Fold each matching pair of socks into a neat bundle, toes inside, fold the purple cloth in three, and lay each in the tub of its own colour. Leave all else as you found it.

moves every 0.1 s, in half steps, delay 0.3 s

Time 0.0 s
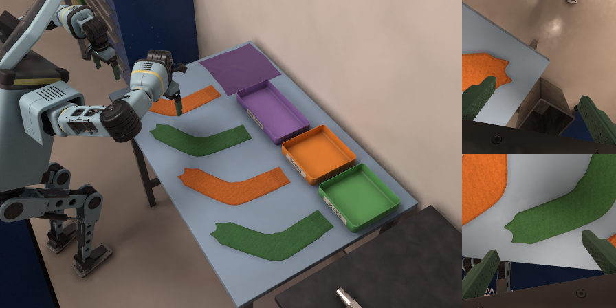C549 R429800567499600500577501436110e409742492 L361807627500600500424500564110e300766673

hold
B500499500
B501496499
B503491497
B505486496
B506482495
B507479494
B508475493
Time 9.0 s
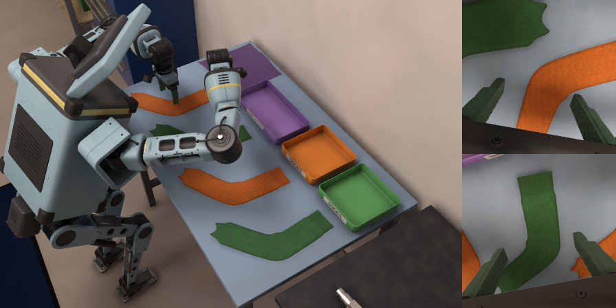C549 R477796563500600500546500411086e485759492 L424808593501600500444500583087e369768649

R468524596500514500500e481504594 L447506545500520500500e441510535
R468524596501514498492e474504593 L446506544502520501491
R468524596503516499500e468502592 L446506544502520501500
R466524595502516501491 L447506542499520502492
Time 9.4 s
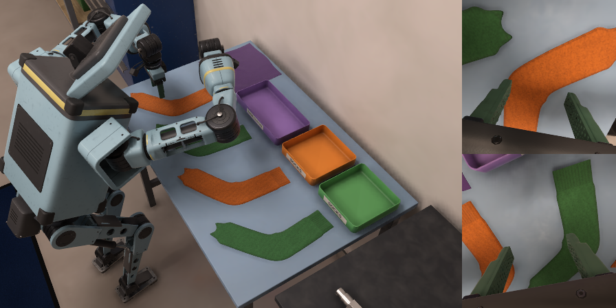C549 R470801585500600499535500406069e481759513 L413810602501600500458501591070e356766657

R468522596503514499500 L448506543499520502500
R469524594501514498493 L447506545500520500493
R469522590500514500500 L451504542500518500500
R473520583500512500495 L454504537500516500495
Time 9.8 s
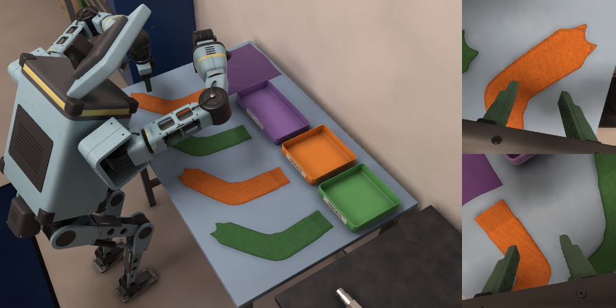C549 R464806603500600500525500403052e476760528 L402811611500600500471500596053e345768662

R477516569503510499500 L461504532502514501500
R483514554503510499500 L469504525502512501500
R491508529 L485502512
L495500504499502502500
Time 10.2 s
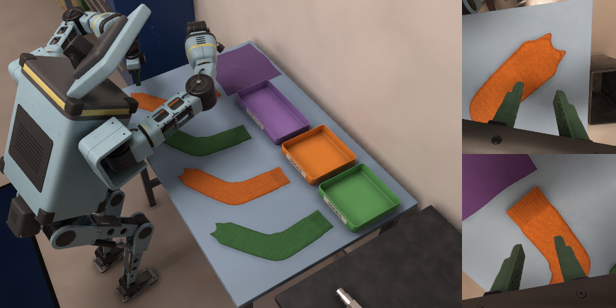C549 R456811625500600499514499401040e460763550 L390812621501600500486500599041e327771666

hold
hold
R509526500496500498500 L508528502498500499500
R517556502494500499500e490522511 L516558504494500499500e500526500
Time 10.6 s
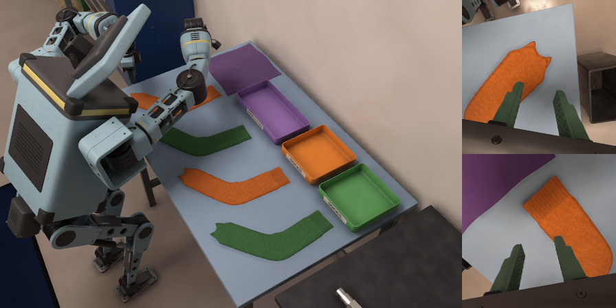C549 R455812630500600500510500401040e456764553 L387812624500600500490500600041e324771667

R521572502493500501500 L520572506493500501500e500532500
R520570501494500499500 L516572504494500499500
R512566499 L511566501
R504556500498500499500 L504554500498500499500
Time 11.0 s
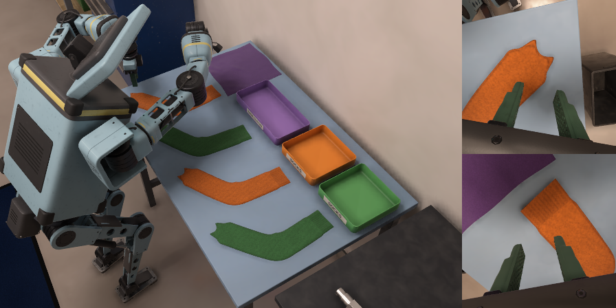C549 R457820630501600497510497401040e454768555 L389820624500600497490503599041e325776667

R504542500 L503542499
R502530501 L500530500
R500516500 L500516500
hold
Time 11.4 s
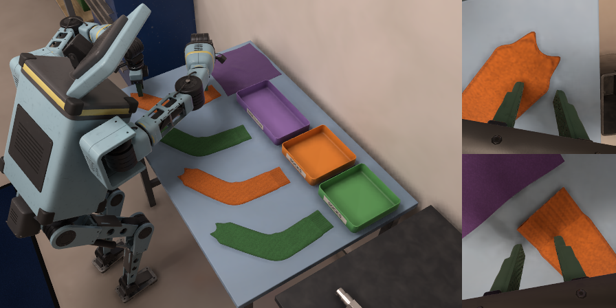C549 R459834630501600494510494401040e453775557 L392834624500600494490506599041e324783666

hold
R500508496497500501490 L500514496497500501490
R500508491497500501480 L500512491497500501479
R502506488 L500512487
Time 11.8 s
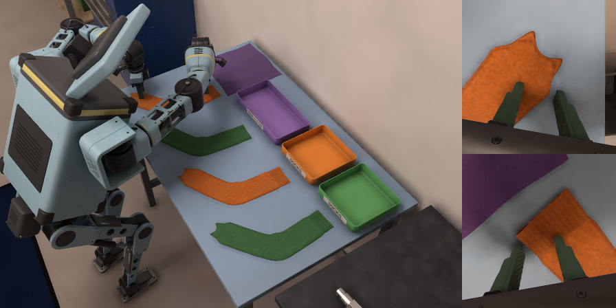C549 R460836630501600495510495401040e453776557 L392835624501600495490505599041e325783666

R502506488500500500490 L501510489499500502490
R501506489 L500510487
R503506490500500500495 L500508491500500500495
R504506488497500501495 L499508488500500500495
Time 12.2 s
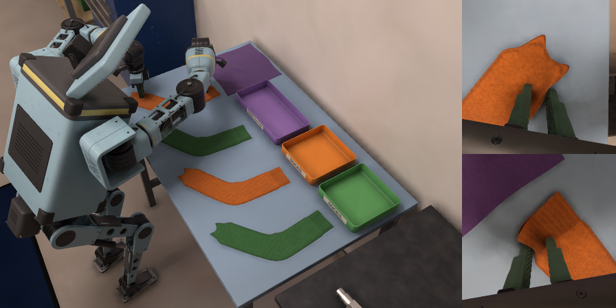C549 R460836629501600494510494401014e455776555 L392835622501600494490506599013e326783666

R503506490 L501508489
R501506494500500500500
hold
hold
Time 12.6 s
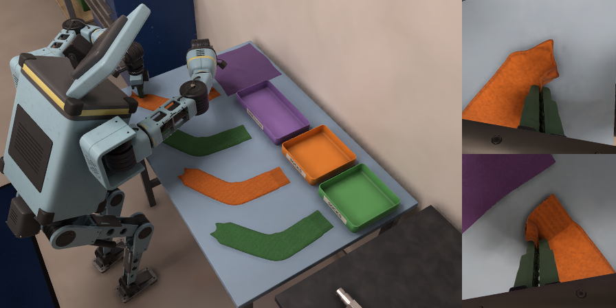C549 R460835627501600494510494401003e458776553 L392835620501600495490505599003e327783666

R501506498
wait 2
R502478488503500499500 L501476485495500504500
R504450475506500497500e540464462 L504444471493500510500e532470499
R509428466512500495500 L510418460493500510500e545456496
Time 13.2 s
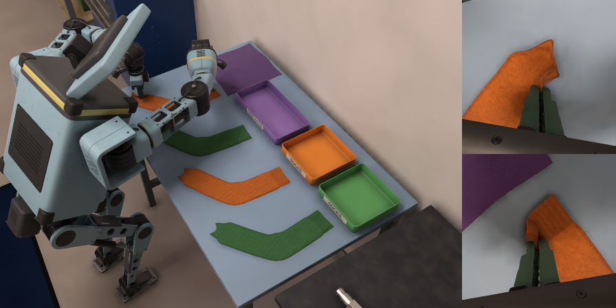C549 R460835626501600495510495401003e458776552 L392835620501600495490505599003e327783666

R509420462513500493500 L512408452492500511500e557454489
R512418459513496493500 L519408447491496513500e567452483
R516422456510492494500 L524414440491492513500
R521430450509488496500 L531428433494490512500
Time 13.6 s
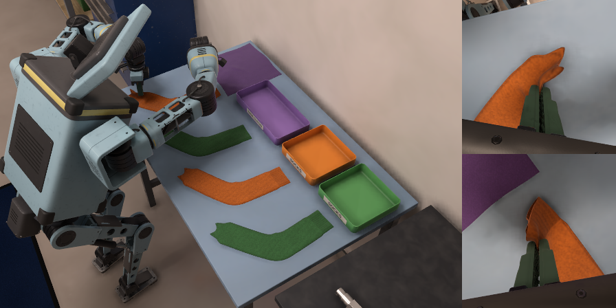C549 R461824620505600501510500400003e468767542 L393822613495599490490510599003e337775665

R526434446507488495500 L538442423497490510500
R538444441502488496500 L546456416499488506500e585460454
R544454437498488499500 L550468413499488502500
R546466438498490499500 L548478417499490502500
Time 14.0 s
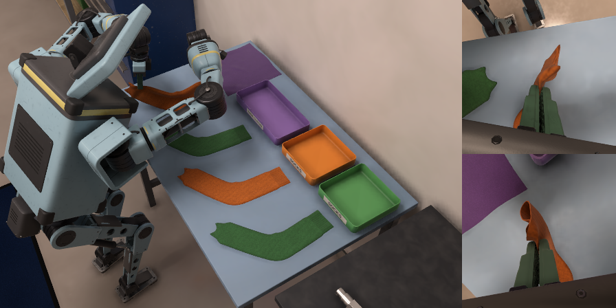C549 R465808610509599510517508402003e475759528 L399804599486598484483513598003e354766658

R543474443498492499500e517486441 L543484421501490503500
R538480452498492499500 L538488432502492501500
R531486462498492499500 L529490448500494500500
R518492478 L517494473
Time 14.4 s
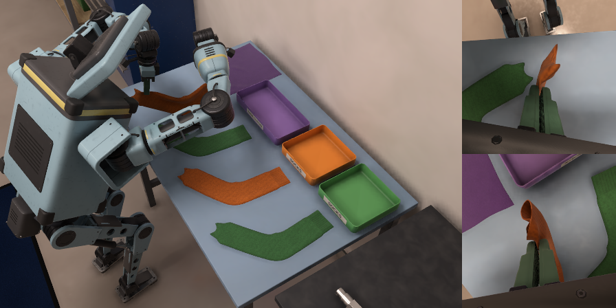C549 R474798597510599511525508404003e480756514 L409797581485597483474512596003e371760646

hold
hold
hold
hold
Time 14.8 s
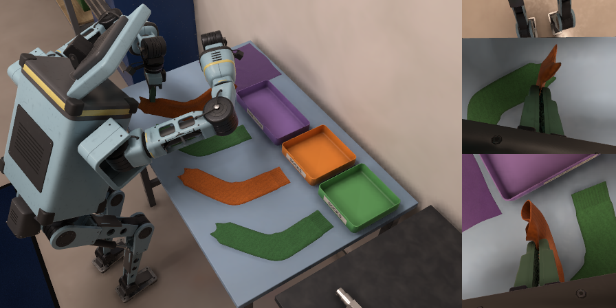C549 R480795590510599510529507405003e482755509 L415796571485597483471512595003e376758640

hold
L500500500
B500498498
B499494496
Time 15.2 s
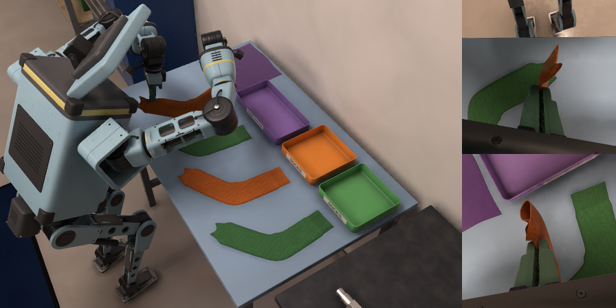C549 R480795590510599510529507405003e482755509 L415796571485597483471512595003e376758641

B499489493
B499484490
B499480487
B498477485
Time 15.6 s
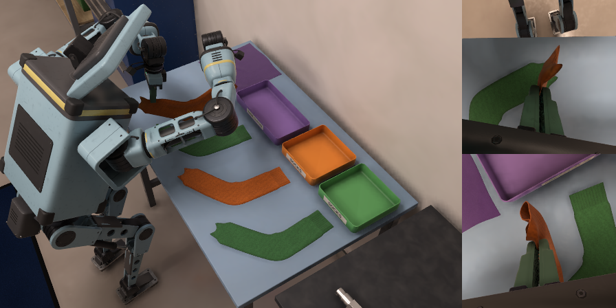C549 R481795589510599510529507404003e482755508 L415796571485597483471512595003e378758640

B497474483
B497471481
B497469479
B497467478
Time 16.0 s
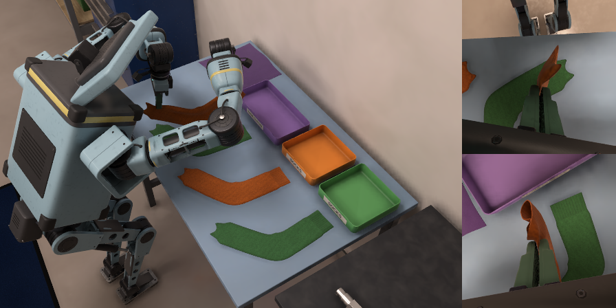C549 R489796575510599510524507403003e488755491 L423796559484597484476512596003e390758629

B497465477
B497463476
B497462475
B496463475
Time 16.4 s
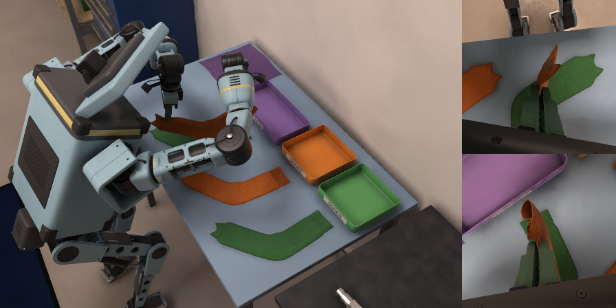C549 R499795557511599509519507402003e492755476 L432796545483597485481512597003e402758618

B496463476
B497464477
B497466478
B497468478
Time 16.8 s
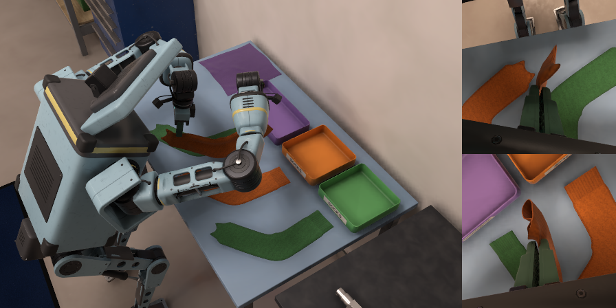C549 R513796528511599508510507401003e499755446 L445796523482597486489512599003e422758595

B497470480
B497472482
B498475484
B499479486
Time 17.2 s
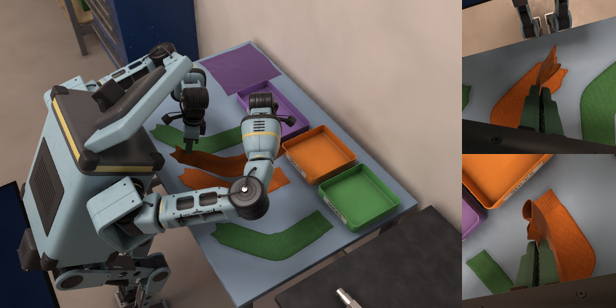C549 R521796505512599507504507400003e502755424 L453796504481597487496512599003e435758579

B499483489
B499488492
B499492494
B499496497
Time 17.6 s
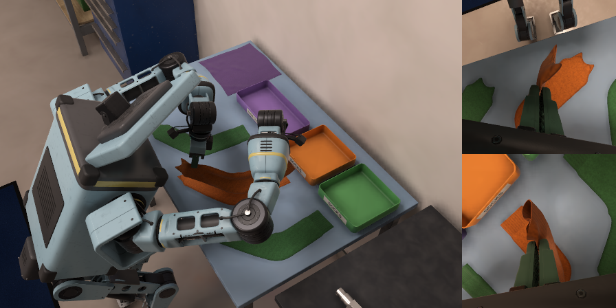C549 R526796488512599507499507400003e504755410 L459796490480597488501512599003e443758567

R499500502
hold
hold
hold
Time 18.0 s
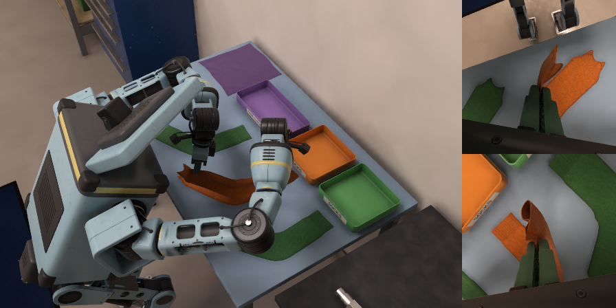C549 R528795483512599507498507400003e504755406 L460796486480597489502512599003e445758564

hold
hold
hold
R490528506 L488528505
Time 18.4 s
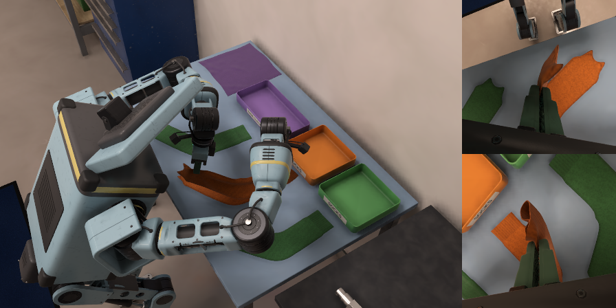C549 R527795484512599507498507400003e504755406 L460796486480597489502512599003e445758564

R479556514 L477556513
R482570527 L479568527
R486570540 L486566540
R494568551 L492564550501500498500
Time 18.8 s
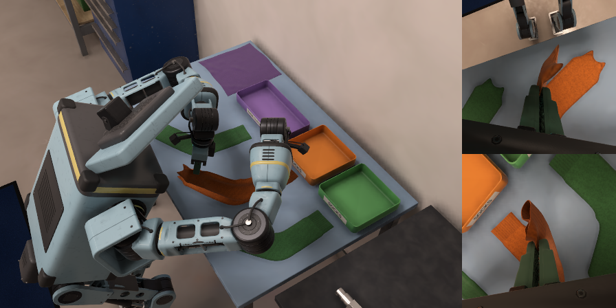C549 R526800484512599506498507400003e504758407 L458800487480597489502512599003e445762567

R500562556e503524551 L497560557e471530548
R502560557e502522553 L501558559501500498500e466524548
R502558557502500501500e499526554 L502558557502500496500e466528543
R501554555 L501552555
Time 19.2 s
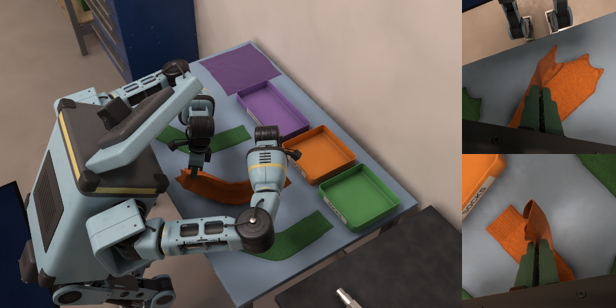C549 R524815494512599506498507400003e506765416 L455814496481598489502512599003e439771577

R502546548 L501544550501500498500
R501536541 L501536541503500499500
R501526532501500498526 L502526530503500499527
R501514516 L501514516
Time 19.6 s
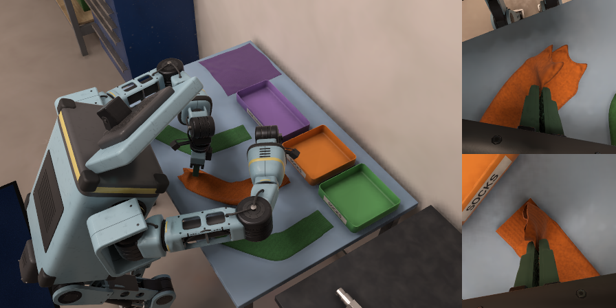C549 R524827506512599507497507400003e505771427 L456826509483598489502511599003e432777586

hold
hold
R500500500
hold
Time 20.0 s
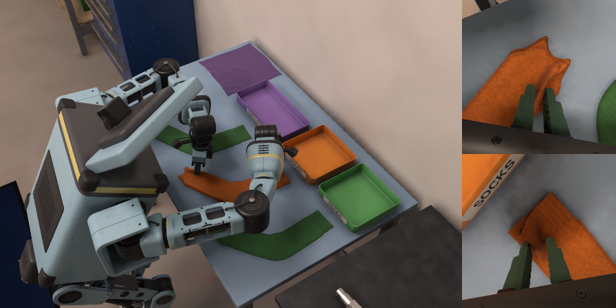C549 R524832511512599507497507400029e504773432 L456831514483598490502510599027e429778588

hold
hold
R499492531 L499498515
R502480557 L500498530
R500452547497492501500 L501494537
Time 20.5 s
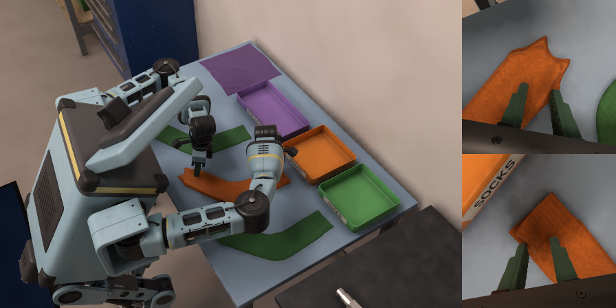C549 R524832511512599507498507400029e504773432 L456831514483598491502510599030e429778588

R503428515497482501500e492460523 L501490537
R511428479496472500500e501458485 L500480527
R518446453495468502503e510472464 L501474516500498500500
R522462444495466502500e512482452 L502472510503486499500
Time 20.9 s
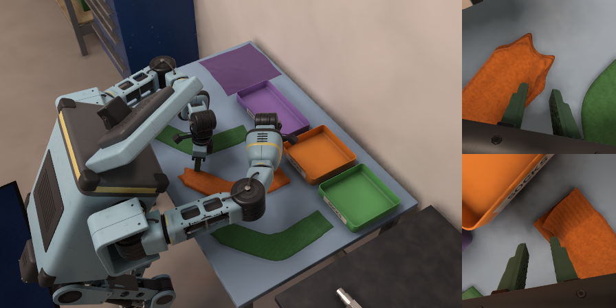C549 R524822520511599507504506400029e501768441 L456829522483598490502510599030e425778593

R524476440495468502500e512490455 L501472503508474497500
R524480440495470502500e510492451 L497470496508466497500
R524486440495470502504e509494457 L496474491508464497500
R524484440495470502500e507492456 L495476488508464497500
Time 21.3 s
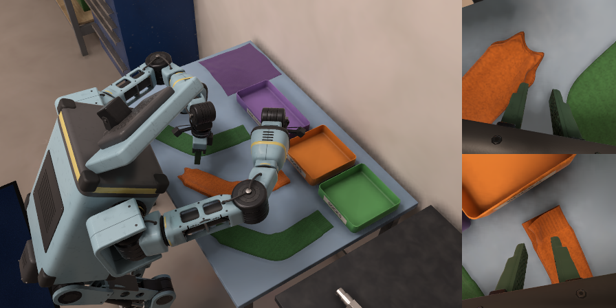C549 R528813510509599506526503403032e503764434 L456824524485598491495508600030e423775594

R524486440496470503500 L490478486508464497503
R524488440496470503500 L487482482506464497500
R526484441496470503503 L488484480506464497504
R524484440495470502500 L485490481506464497500e506474492
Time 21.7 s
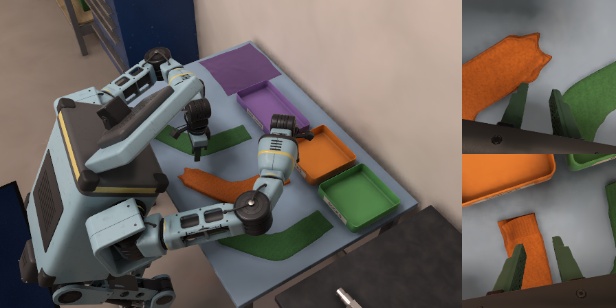C549 R534809496506600504550500413036e505762421 L455818522489599494465502594032e424769593

R524484440495470502500 L483492480506464497503e509476491
R524484440496468503500e498494461 L482494477505466496500
R524486440495468504504 L481494476505464496503
R526480441496470503500 L484492478505464496500
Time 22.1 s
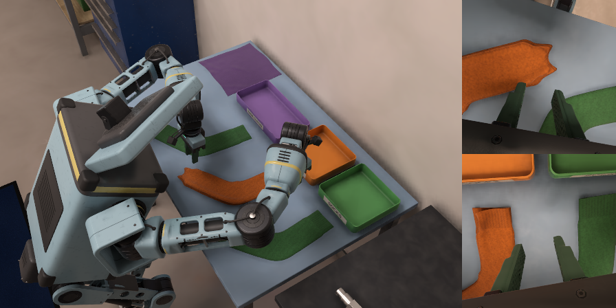C549 R540806483504600503569499427039e505762412 L452815517494600497441499581039e426764591

R522492440496470503500 L482500479504464497503
R523486442498472504500 L484498478503466495500
R519486451498476504500 L485498481503470495500
R512492472497484501500 L492500489502482496500
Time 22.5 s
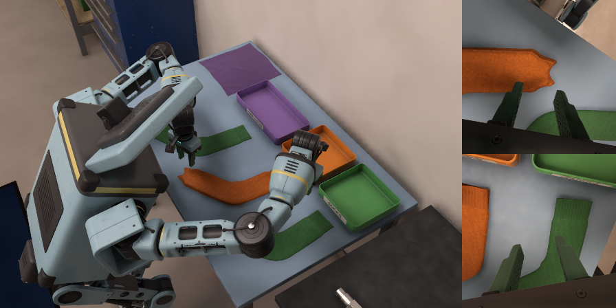C549 R545803469501600501584499446043e505761404 L447815513498600499421499562045e428760588

R505498491 L497500496
hold
hold
L502524510497500496500
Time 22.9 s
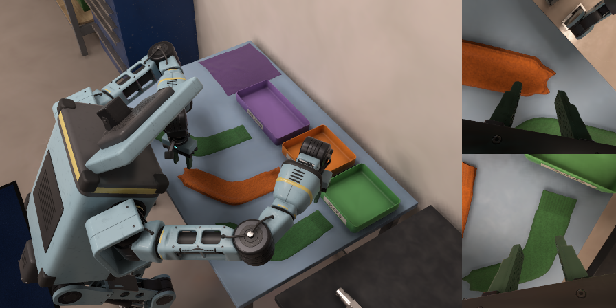C549 R548801462500600500590500457043e504761401 L445814510501600500413500550045e430758586

L502550517494500490497
L502562517492500489500
L502560514495500488500
L500554509496500491500
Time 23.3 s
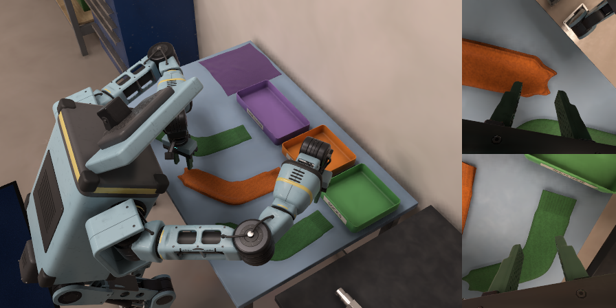C549 R548801462500600500590500457043e504761401 L446820512504600498413504550044e428762589

L500546504
L501536503
L500526500e502508501
L501514498e503500499
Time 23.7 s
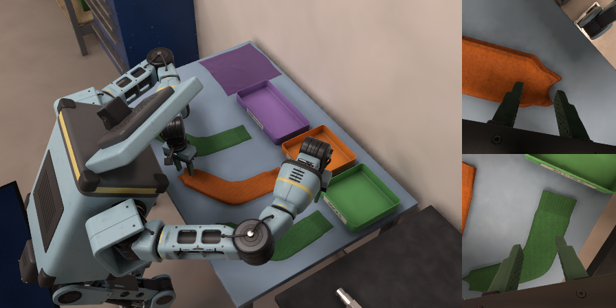C549 R548801463500600500590500457043e504761401 L446832514510599494414511549042e425771592

hold
hold
hold
L504506497500500500490
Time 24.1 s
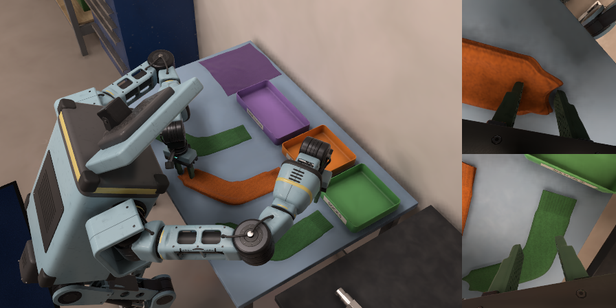C549 R548801463500600500590500457043e504761401 L446834514509599495414511549042e425772592

L509506496498500499480
L514506491499498497500
L513504493501498498490
L513504493500500500490
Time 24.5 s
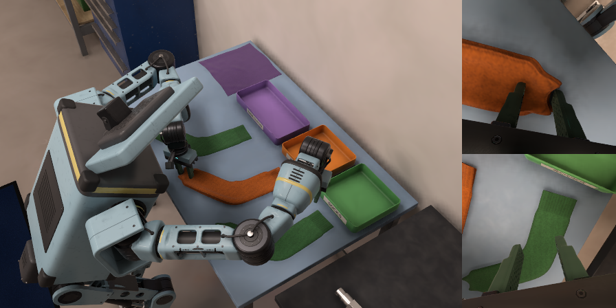C549 R548801463500600500590500457043e504761401 L447835513509599494414511549023e426772592

L509504496499500502494
L509504496500500500494
L507506495
L506506497
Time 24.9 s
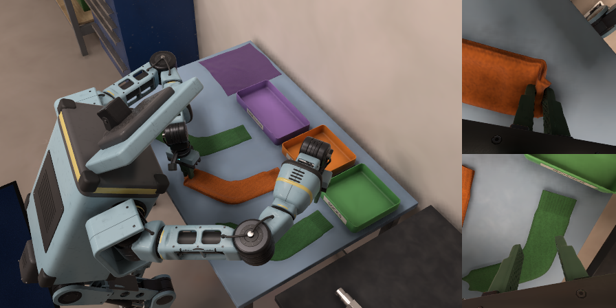C549 R548801463500600500590500457043e504761401 L449834512510599494413511549006e427772590

hold
L500506500499500502490
hold
hold
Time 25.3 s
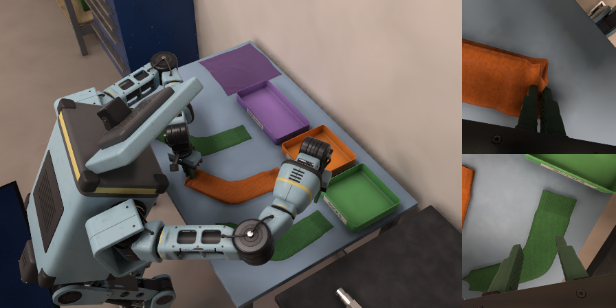C549 R548801463500600500590500457043e504761401 L450834511510599495414512549006e428772590

L512480495501492507500
L523454487502486514500
L532440483501484516500
L537440481502484517500
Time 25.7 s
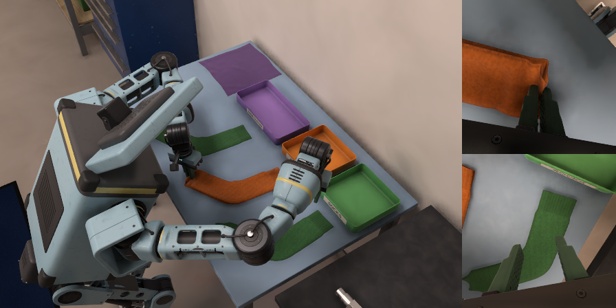C549 R548801463500600500590500457043e504761401 L451833511508600495412510547005e429772589

L546446477502482517500
L554454474503482515500
L561466473503484515500
L564476472503484515500
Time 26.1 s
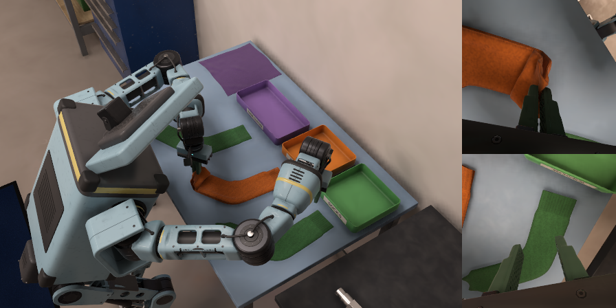C549 R548801463500600500590500457043e504761401 L459820507496600496407498536005e435765581

L568492474505482516500e536492440
L567508479505482516500
L565528484506482514500
L559544490506484514500
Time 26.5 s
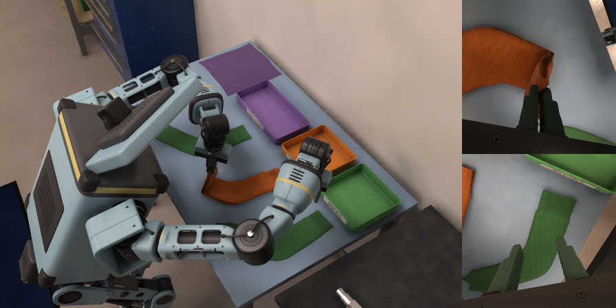C549 R548801463500600500590500457043e504761401 L473815501484599498404485523005e444763569

L552548495506484514500
L545548496507486513500
L537540499506488510500
L528532499505490507522
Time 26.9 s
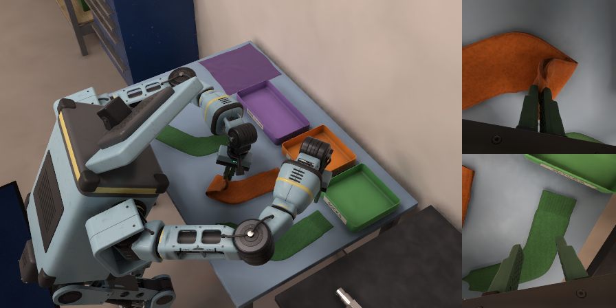C549 R548801463500600500590500457043e504761401 L487823498472596499405472510005e450768555

L516518499
hold
hold
hold
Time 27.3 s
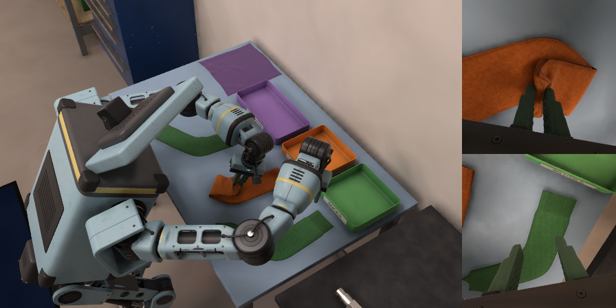C549 R548801463500600500590500457043e504761401 L493829497466594501406466503026e453772547

hold
L513502500501500485500
L525502500501500469500
L530498500499500463500
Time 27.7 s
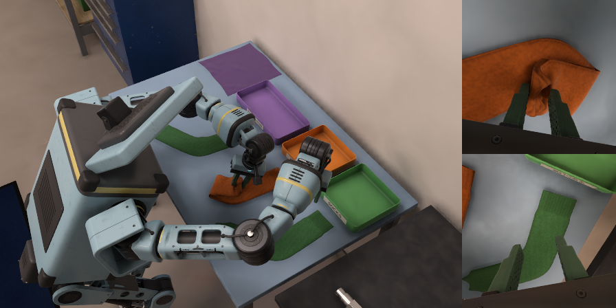C549 R548801463500600500590500457043e504761401 L493829497466594501406466503027e453772547

L530492500499500463500
L534472500500500470500
L536450501499498481500
L516432508498484490500
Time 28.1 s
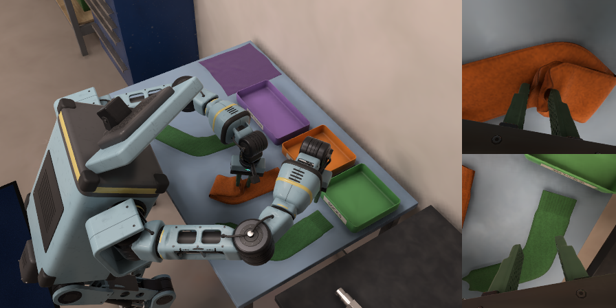C549 R548801463500600500590500457043e504761401 L499829497491600501400491503027e451769553

L490426520500470496500
L465442541500464500500
R498500504500498500500 L446466555499464502504e464468569
R493506526500486500500 L439484565500462500500
